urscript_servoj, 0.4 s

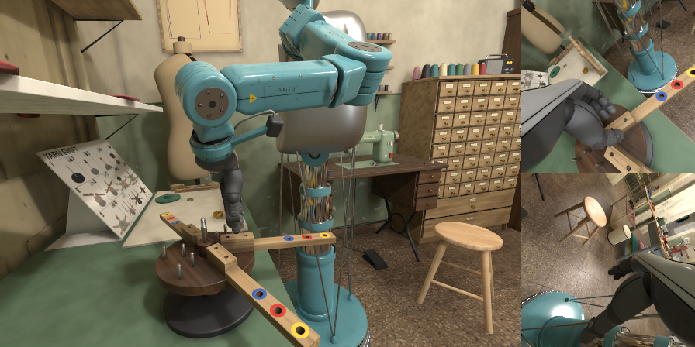R joints -41 30 -11 117 -141 97 12, 2 -254 0, 3 28 -96, -100 -4 -4, 96, tips 15 -12 123, 21 106 124, 4 106 125. L joints -40 48 50 82 86 -96 -103, 127 598 148, -13 15 -98, -37 91 19, 29, tips 15 -25 124, 24 -69 125, 7 -69 125. Torso joints 459. Base. Camera -15 970 329, 23 -94 -24, -97 -23 -5
servoj([-0.7199, 0.5157, -0.1987, 2.0368, -2.4692, 1.6850, 0.2166]) # right
rq_move(0) # right
set_thumb([0.015, -0.012, 0.123]) # right
set_index([0.021, 0.106, 0.124]) # right
set_middle([0.004, 0.106, 0.125]) # right
servoj([-0.7057, 0.8452, 0.8797, 1.4362, 1.4936, -1.6675, -1.8034]) # left
rq_move(179) # left
set_thumb([0.015, -0.025, 0.124]) # left
set_index([0.024, -0.069, 0.125]) # left
set_middle([0.007, -0.069, 0.125]) # left
set_torso([0.459])
set_base([0.000, 0.000, 0.0000])

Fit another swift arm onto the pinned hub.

servoj([-0.7224, 0.5171, -0.1968, 2.0434, -2.4681, 1.6880, 0.2190]) # right
servoj([-0.7685, 0.7914, 1.0016, 1.7695, 1.5448, -1.6870, -1.4102]) # left
rq_move(177) # left
set_index([0.024, -0.068, 0.125]) # left
set_middle([0.006, -0.068, 0.125]) # left
set_torso([0.457])
set_base([0.000, 0.000, -0.0002])
